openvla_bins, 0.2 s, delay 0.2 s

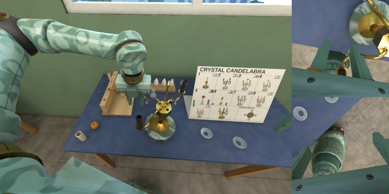R 436 108 284, 0 67 74, 84 40 -36, 110. L -39 20 432, 0 66 75, 100 5 -5, 35. Base. Head 21 48. Camera 564, 0 -67 -74

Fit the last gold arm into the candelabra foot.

128 128 128 128 128 128 255 102 115 154 129 91 85 82 128 128 128 128 128
